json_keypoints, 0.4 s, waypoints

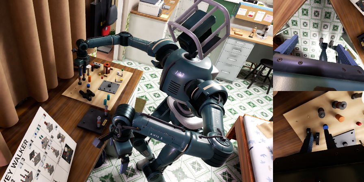R 493 -465 138, 0 0 -100, -74 -67 -1, 32. L 496 310 292, 0 0 -100, 0 -100 0, 110. Base. Camera 672 685 930, -37 -69 -62, -92 37 15
{"right": {"points": [492.6, -464.9, 257.7, 512.5, -446.9, 137.8, 473.8, -482.3, 137.6]}, "left": {"points": [495.5, 309.8, 411.7, 495.6, 244.7, 291.7, 495.5, 374.7, 291.6]}, "base": [0.0, 0.0, 0.000]}

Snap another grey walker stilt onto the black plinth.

{"right": {"points": [504.7, -509.1, 249.6, 524.9, -491.4, 129.8, 485.5, -526.1, 129.5]}, "left": {"points": [495.7, 309.7, 411.6, 495.7, 244.6, 291.6, 495.6, 374.6, 291.5]}, "base": [0.0, 0.1, 0.000]}
